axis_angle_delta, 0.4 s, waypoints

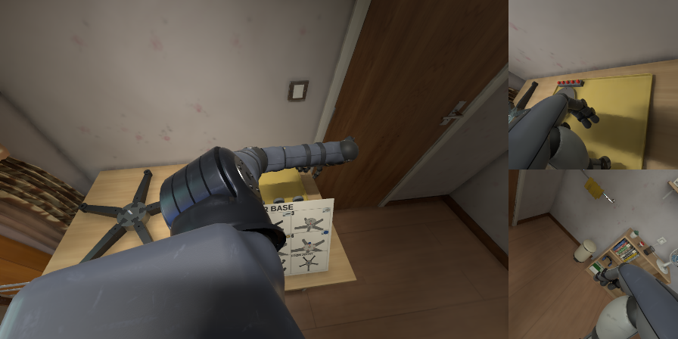R 463 -313 548, 0 0 -100, 100 0 0, 96, tips 15 -12 123, 21 106 124, 4 106 125, -13 107 122, -28 104 102. L 461 509 175, 0 0 -100, 52 -86 0, 50, tips 15 -14 124, 24 -79 126, 6 -79 125, -10 -40 66, -21 -39 60. Base. Head 72 48. Camera 75 73 787, 21 64 -74, 95 -32 0

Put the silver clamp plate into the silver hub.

right position: 0.1 0.3 0.1; rotation: -0.99 0.08 0.09 0.1
left position: -0.1 0.1 0.0; rotation: 0.03 0.23 0.97 0.6; gripper: 5.0; thumb: 0.0 0.0 -0.1; index: 0.0 0.0 -0.1; middle: 0.0 0.1 0.0; ring: 0.0 -0.1 0.0; little: 0.0 0.0 0.0
base: 0.0 0.0 9.4
